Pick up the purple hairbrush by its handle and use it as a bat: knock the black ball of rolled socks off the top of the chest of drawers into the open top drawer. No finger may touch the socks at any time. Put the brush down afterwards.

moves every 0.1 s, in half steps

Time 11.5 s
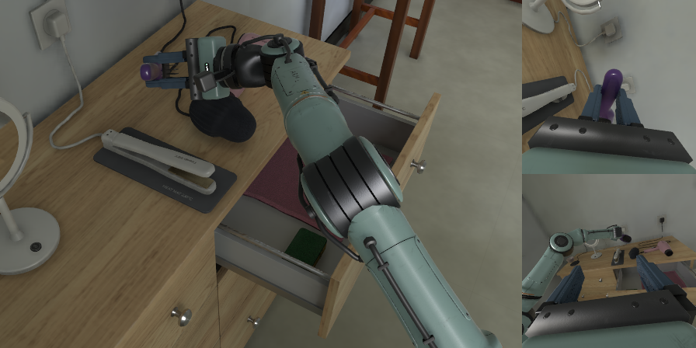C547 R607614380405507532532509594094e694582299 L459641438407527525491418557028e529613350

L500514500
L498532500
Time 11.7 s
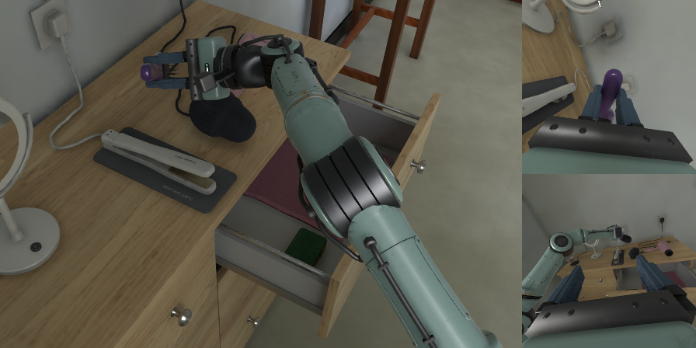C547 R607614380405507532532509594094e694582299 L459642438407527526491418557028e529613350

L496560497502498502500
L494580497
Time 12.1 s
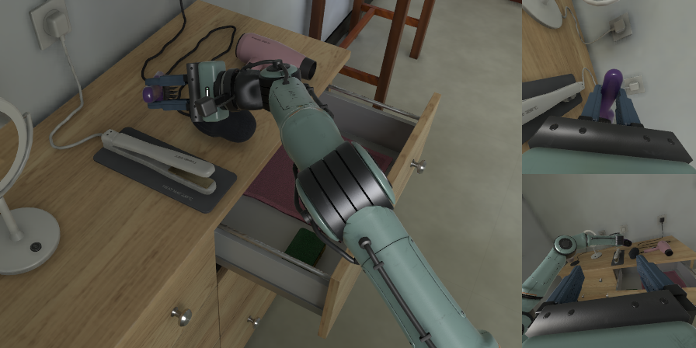C547 R607614380405507532532509594094e694582299 L459654437407526525492418556028e528617352

L541568494
L582548493500498500500
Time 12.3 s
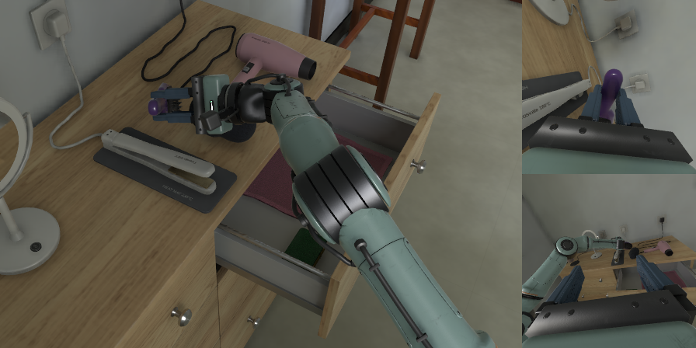C547 R607614380405507532532509594094e694582299 L462660437407526525492418556028e527619353

L631524490
L668508488
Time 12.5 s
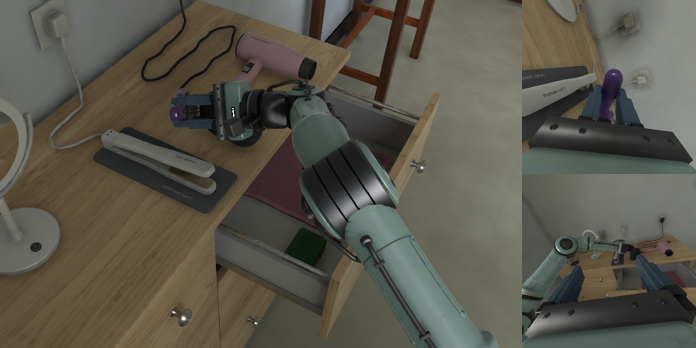C547 R607614380405507532532509594094e694582299 L472662436407526524492418556028e529617353

L689502485
L697500483e556470517
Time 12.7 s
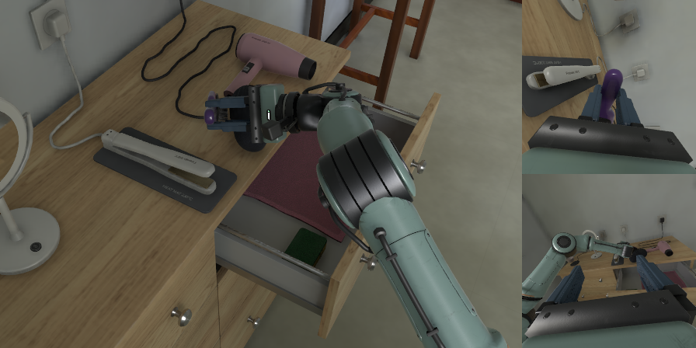C547 R607614380405507532532509594094e694582299 L487662435407526524492418556028e533614354

L697498483e559480522
L691490484e561486524
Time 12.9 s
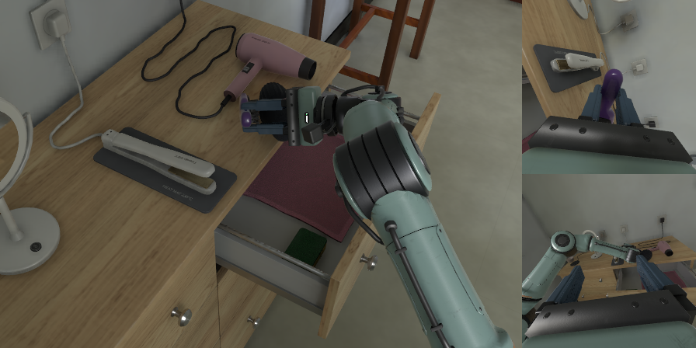C547 R607614380405507532532509594094e694582299 L503662434407526524492418556028e538612355

L664470486
L627448490
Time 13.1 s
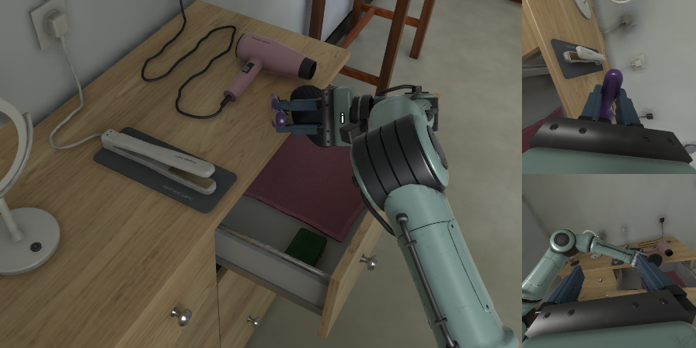C547 R608614380405507532532509594094e694582299 L516660432407526524492418556028e543610357

L582438493
L547442495
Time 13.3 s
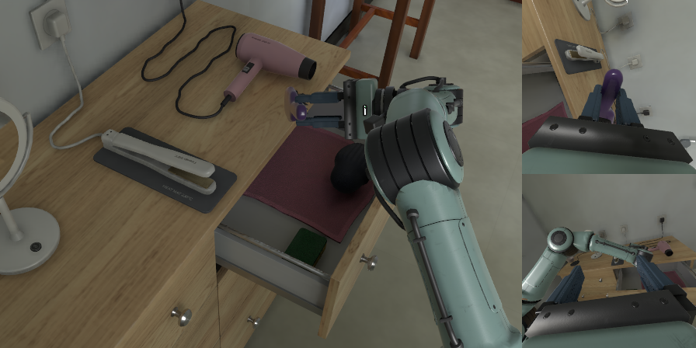C547 R608614380405507532532509594094e694582299 L523654432407526524492418556028e546608357

L523458498
hold
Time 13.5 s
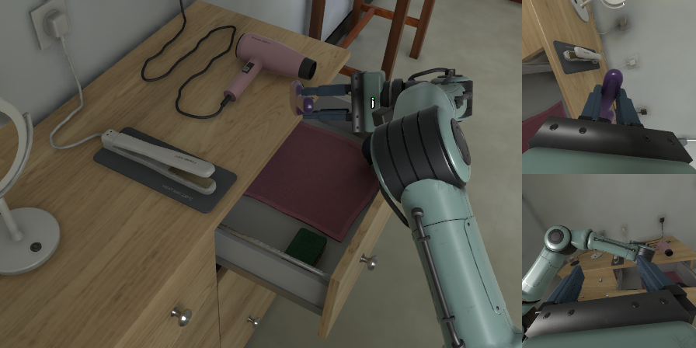C547 R607614380405507532532509594094e694582299 L524651432407526524491418556028e548606356

hold
hold
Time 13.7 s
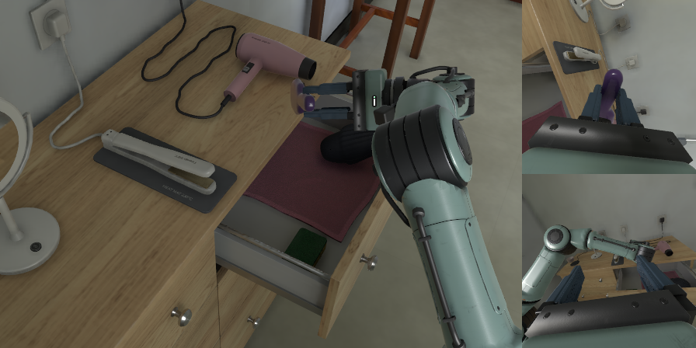C547 R607614380405507532532509594094e694582299 L525651432407526524491418556028e548606356

hold
hold
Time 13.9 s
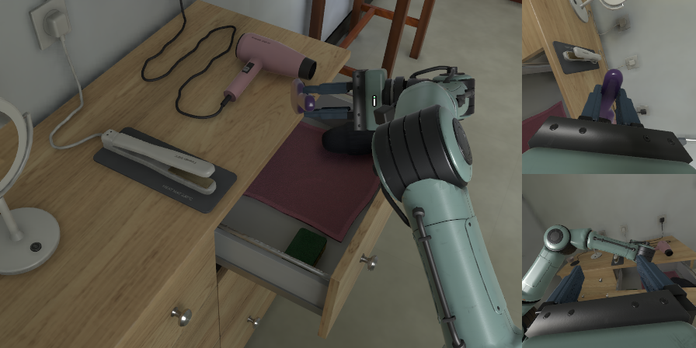C547 R607614380405507532532509594094e694582299 L525650432407526524491418556028e548606356

hold
hold
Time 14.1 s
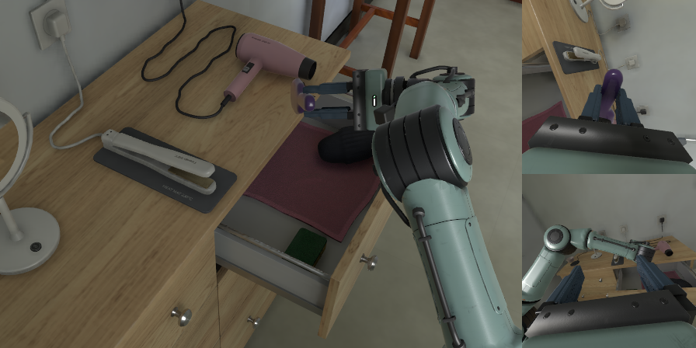C547 R607614380405507532532509594094e694582299 L525650432407526524491418556028e548606356

hold
hold
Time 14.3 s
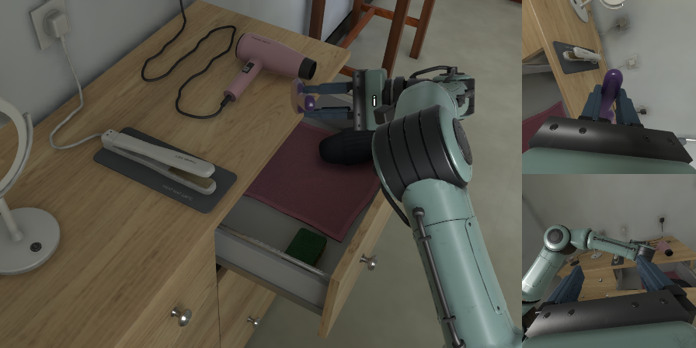C547 R607614380405507532532509594094e694582299 L525650432407526524491418556028e548606356

hold
L491502494509494495500
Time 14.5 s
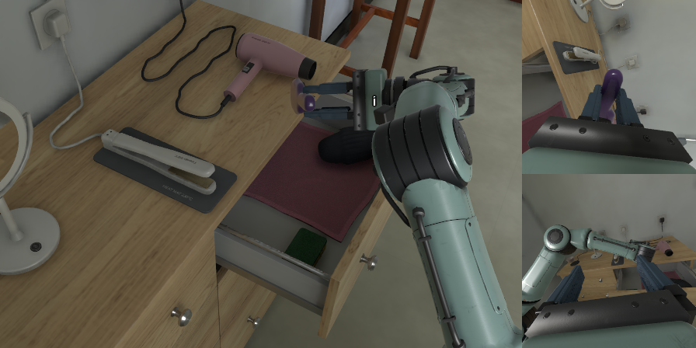C547 R607614380405507532532509594094e694582299 L525650432407526524491418556028e548606356

L479504491518486491500
L459508479533472481500
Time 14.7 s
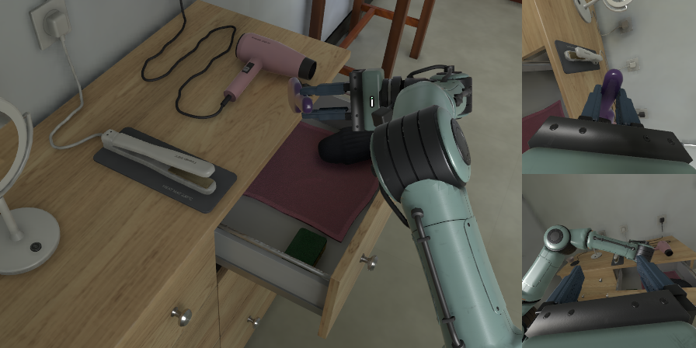C547 R608614380405507532532509594094e694582299 L523651431406528522487415551028e547606356

L442512471546460475500
L427516462558448469500
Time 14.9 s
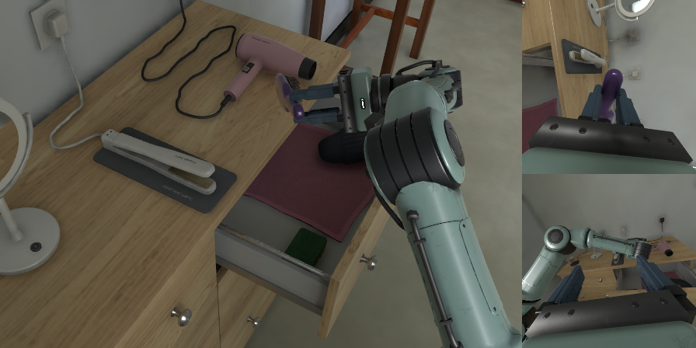C547 R607614380405507532532509594094e694582299 L518652428407532515475411538028e546606356

L422520457564442468500e459510488
L418522453568436468500e457512487
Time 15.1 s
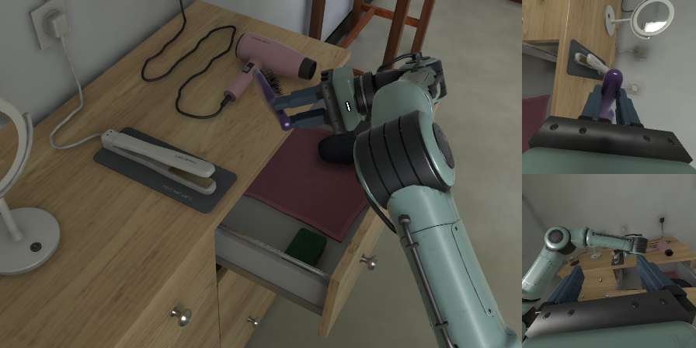C547 R607614380405507532532509594094e694582299 L512653425408539506462409516028e543607355

L419524451567432472500e458512485
L421524451567430474500e460512486
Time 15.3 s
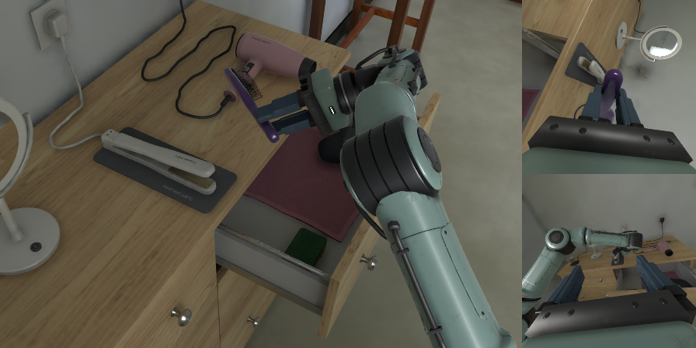C547 R607614380405507532532509594094e694582299 L505655421411546497454412491028e539608354

L423526451566428478500
L425528452566426480500
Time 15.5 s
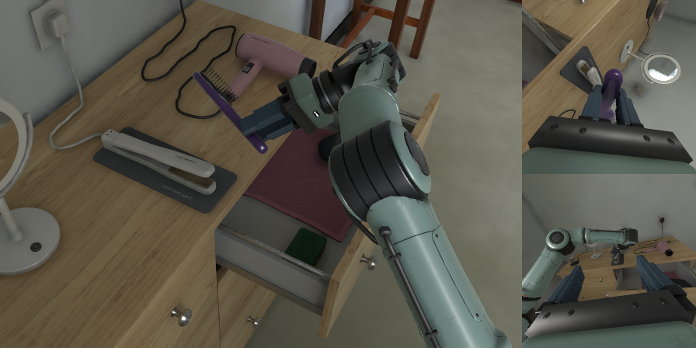C547 R607614380405507532532509594094e694582299 L499658417416553488453418466028e536609352

L425530450565424484500
L427532448565422486500
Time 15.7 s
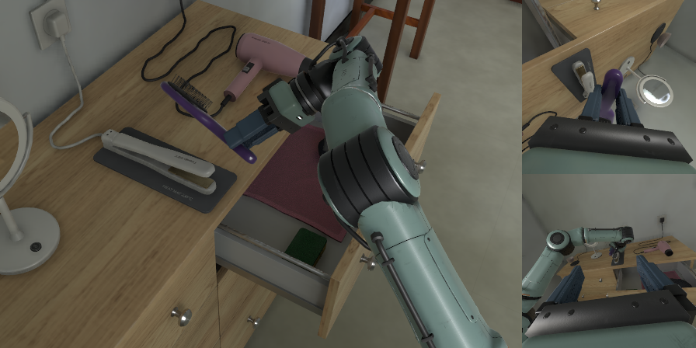C547 R607614380405507532532509594094e694582299 L493660413422560481459429443028e533610351

L427532448564420490500
L429532448562416492500
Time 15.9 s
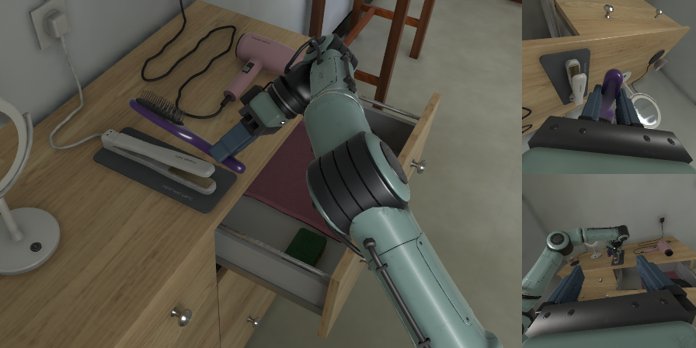C547 R607614380405507532532509594094e694582299 L487663409429566476472442424028e530611350

L429532448560414493500
L431536449558412495500e458526481
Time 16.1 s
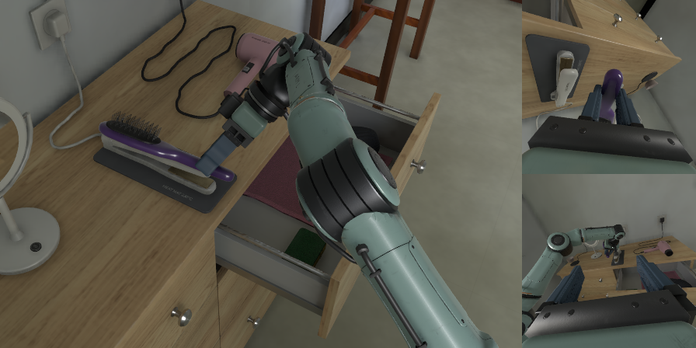C547 R607614380405507532532509594094e694582299 L482665405437572471491456411028e527612349

L432536447555412497500
L432538447553410498500
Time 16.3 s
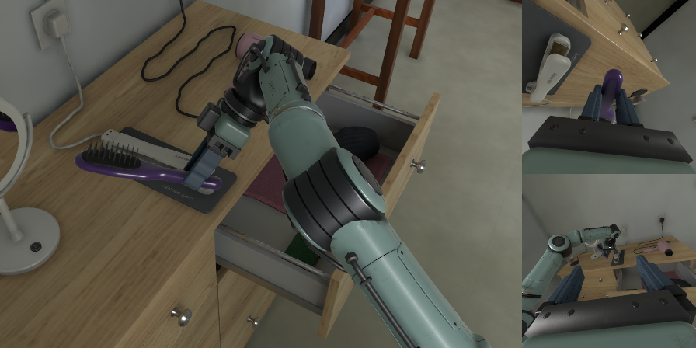C547 R607614380405507532532509594094e694582299 L476669401446578468513470406028e524614347

L432536447551408500500
L433538447548406502500
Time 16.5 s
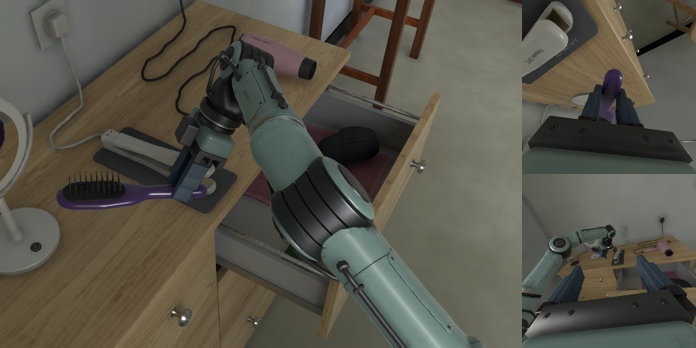C547 R607614380405507532532509594094e694583299 L471671396455582466537483409028e521616345

L433538447548404504500
L435540447544404503500
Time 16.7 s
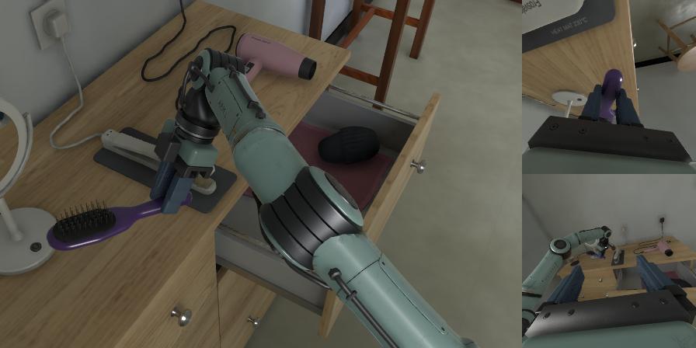C547 R607614380405507532532509594094e694583299 L465675392463587466560495420028e518619344

L437542450542408503500
L448550457534420503500
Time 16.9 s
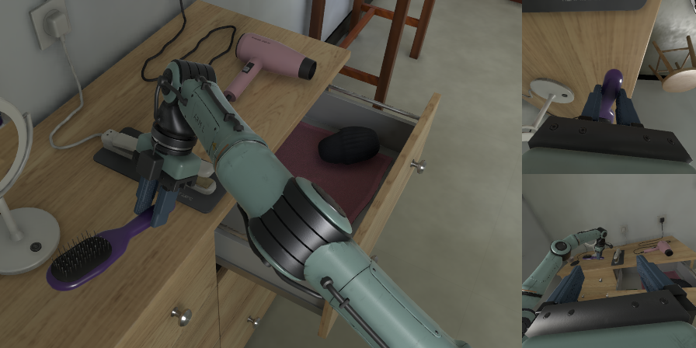C547 R607614380405507532532509594094e694583299 L460678388472590468579503438028e515621342

L459556467526438502500
L475560480514460502500e474534488
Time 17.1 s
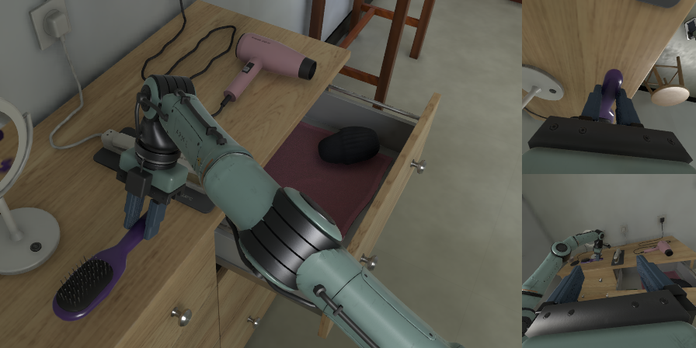C547 R607614380405507532532509594094e694583299 L457683386476592470588507453028e512624341

L485560490
L494554497502492500500
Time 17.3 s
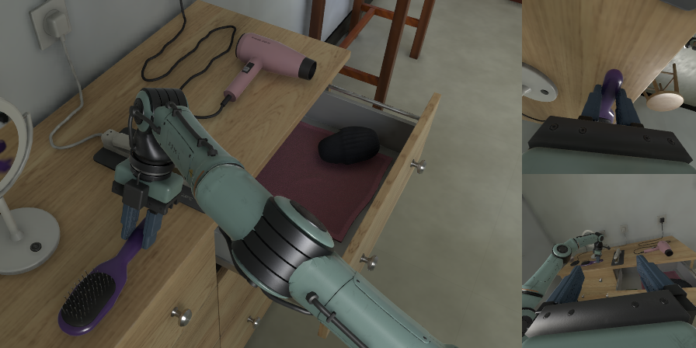C547 R607614380405507532532509594094e694582299 L456686385478593470590508458028e511626340

L498542498
L500530500
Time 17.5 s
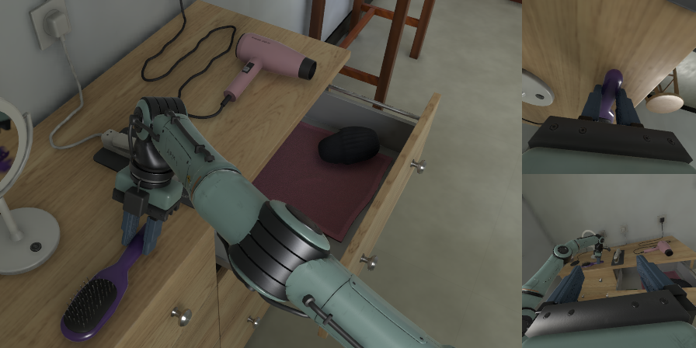C547 R607614380405507532532509594094e694582299 L456691385478593471591508459028e510628340

L500518498
L500510500
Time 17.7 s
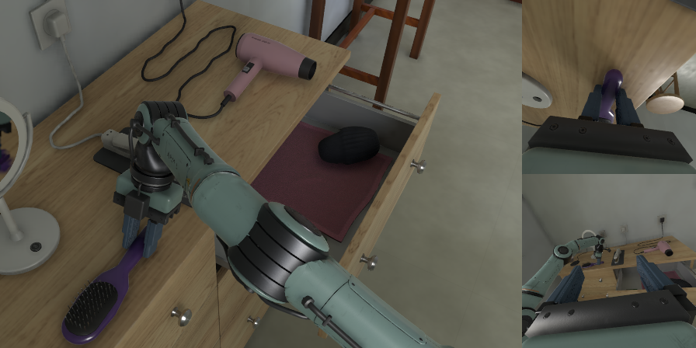C547 R607614380405507532532509594094e694582299 L456692385478593471591508459028e509629340

hold
hold
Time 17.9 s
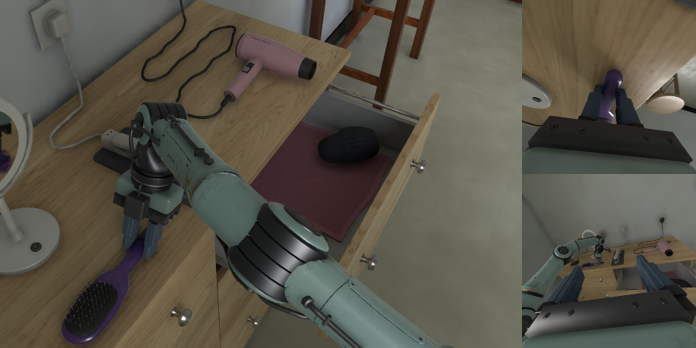C547 R607614380405507532532509594094e694582299 L456693385478593470591508459028e509629340

hold
hold
L500500500502500500517
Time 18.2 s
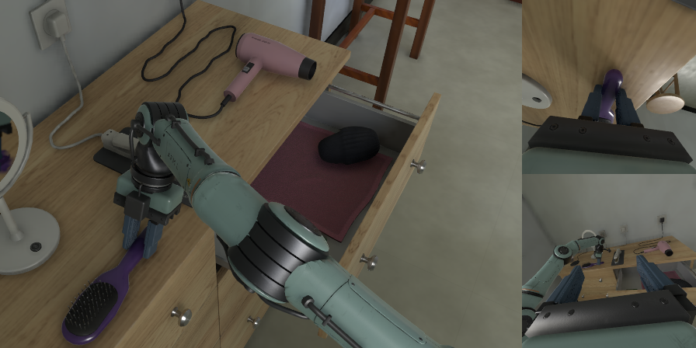C547 R607614380405507532532509594094e694582299 L456693385478593470591508459028e509629340

hold
L500500500
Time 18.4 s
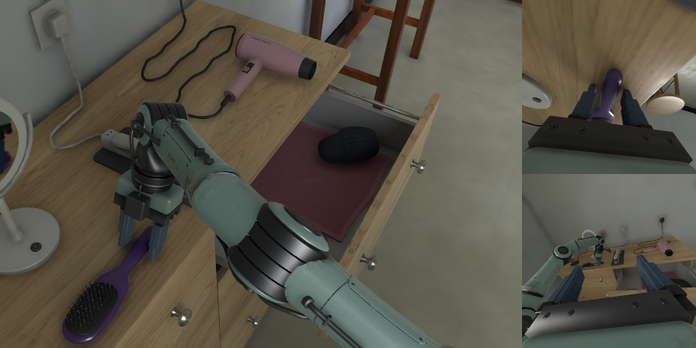C547 R607614380405507532532509594094e694582299 L456693385478593471591509459045e509628339

hold
L500496500
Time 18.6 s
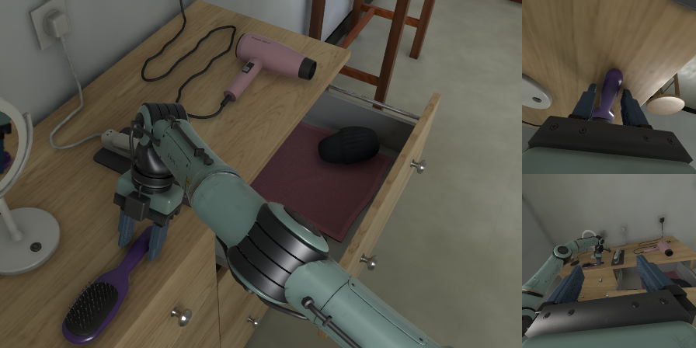C547 R607614380405507532532509594094e694582299 L456693385478593471591509459045e509628339

L502490500
L502476502
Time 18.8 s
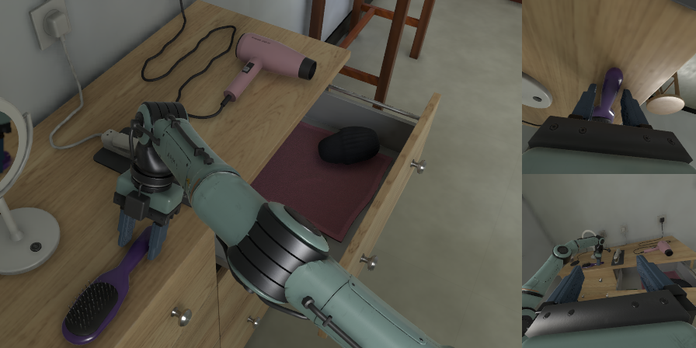C547 R607614380405507532532509594094e694582299 L456692385478593471591509459045e509628339

L504460503
L508442501500500500509
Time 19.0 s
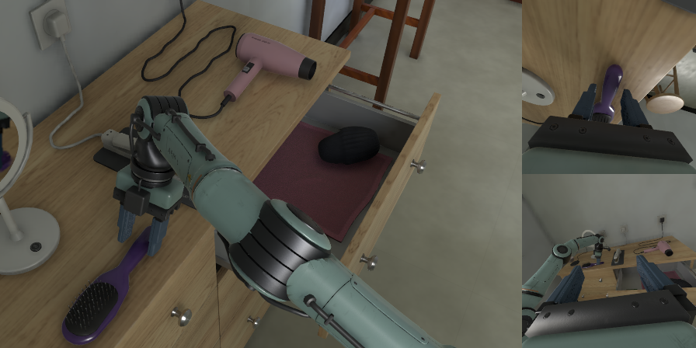C547 R607614380405507532532509594094e694582299 L456689385478593471591509459045e510627339

L517428493
L529418480498500500525
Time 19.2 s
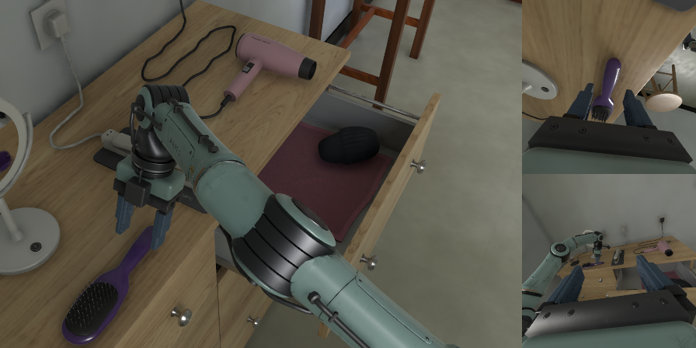C547 R607614380405507532532509594094e694582299 L457685385478593471591509459054e511624339

L543412468
L553412458500500500516
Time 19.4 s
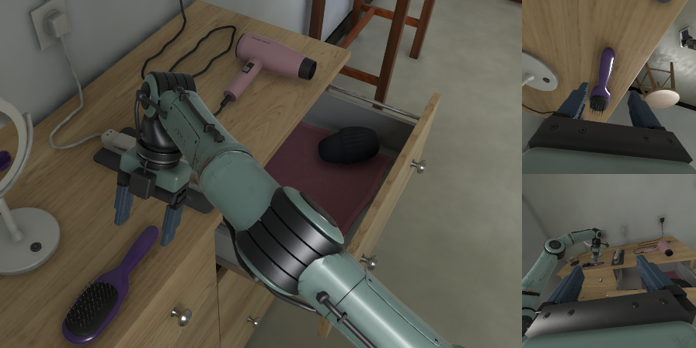C547 R607614380405507532532509594094e694582299 L461676382478593471591509459085e512618336

L558414454
L553426458500498498506
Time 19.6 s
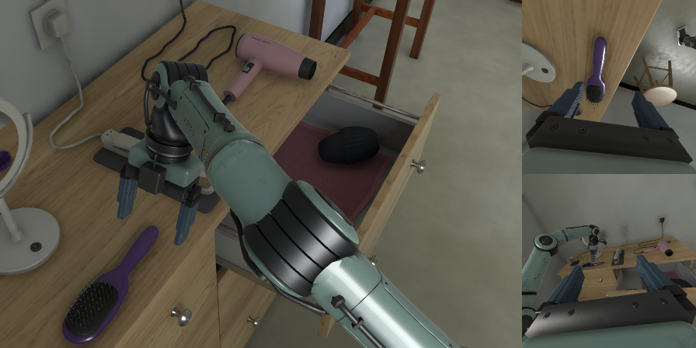C547 R607614380405507532532509594094e694582299 L466669378477593471590509458094e513610331

L542444466
L528464478e510470473
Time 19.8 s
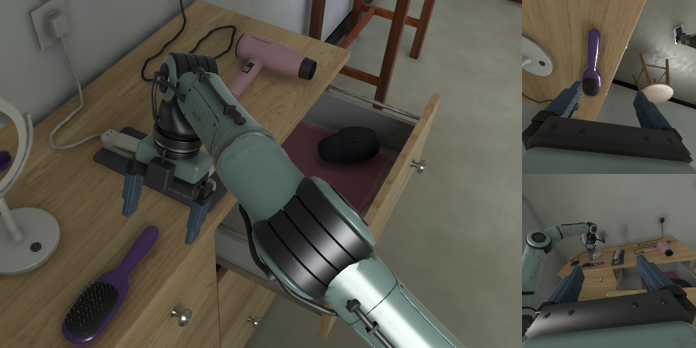C547 R608614380405507532532509594094e694582299 L469665376478593471591509459094e516604327

hold
hold
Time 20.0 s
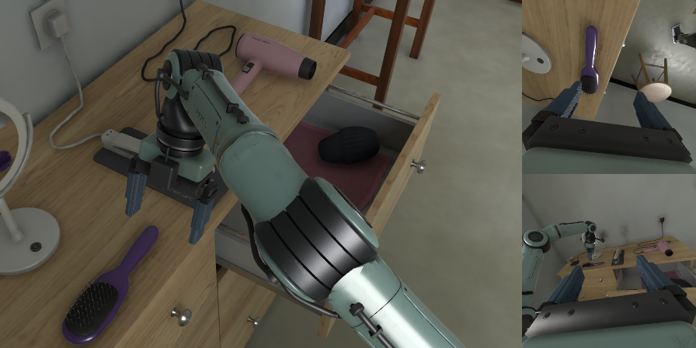C547 R607614380405507532532509594094e694582299 L470663375478593471591508459094e516602325

L502498498
hold
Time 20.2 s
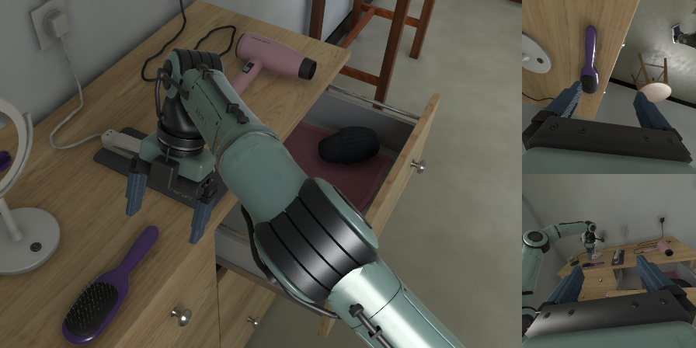C547 R607614380405507532532509594094e694582299 L470663375478593471591508459094e516602325

hold
hold
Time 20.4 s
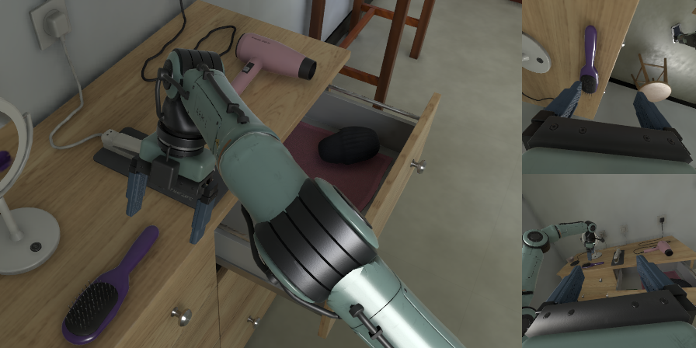C547 R607614380405507532532509594094e694582299 L470663375478593471591508459094e516602325

hold
hold
